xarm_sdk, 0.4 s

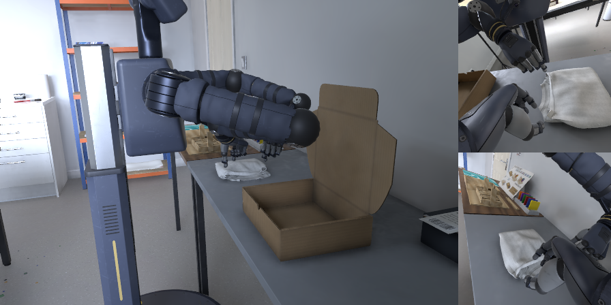R 302 63 82, -1 32 -95, 77 61 19, 22, tips 15 21 124, 15 73 126, 7 43 74, -10 41 66, -21 39 60. L 456 58 83, -2 32 -95, 91 40 11, 17, tips 15 -24 124, 16 -69 125, 6 -43 74, -10 -40 66, -21 -39 59. Base. Camera -38 -1119 433, 27 93 -25, 96 -28 -4
right.set_servo_cartesian([302.3, 62.8, 82.5, 168.6, -14.6, 131.1])
right.set_gripper_position(197)
right.move_thumb(14.9, 20.7, 124.5)
right.move_index(14.9, 72.6, 125.7)
right.move_middle(6.5, 43.2, 74.1)
right.move_ring(-9.7, 40.5, 65.8)
right.move_little(-21.0, 38.7, 59.8)
left.set_servo_cartesian([455.7, 58.2, 82.6, 173.2, -17.2, 115.8])
left.set_gripper_position(152)
left.move_thumb(15.2, -24.3, 124.2)
left.move_index(15.5, -69.4, 125.2)
left.move_middle(6.3, -43.4, 73.5)
left.move_ring(-10.2, -40.4, 65.8)
left.move_little(-21.3, -39.3, 59.4)
base.move(0.0, 0.0, 0.0)

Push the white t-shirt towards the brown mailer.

right.set_servo_cartesian([302.2, 66.9, 83.8, 169.1, -9.3, 141.4])
right.set_gripper_position(165)
right.move_thumb(15.0, 23.0, 124.5)
right.move_index(14.9, 70.7, 125.8)
right.move_middle(6.5, 43.2, 74.2)
right.move_ring(-10.0, 40.7, 65.5)
right.move_little(-21.1, 39.1, 59.5)
left.set_servo_cartesian([458.8, 61.7, 83.6, 171.5, -11.3, 129.2])
left.set_gripper_position(165)
left.move_thumb(15.2, -23.5, 124.1)
left.move_index(15.4, -71.1, 124.9)
left.move_middle(6.5, -43.5, 74.7)
left.move_ring(-9.9, -40.4, 66.5)
left.move_little(-21.5, -38.9, 59.8)
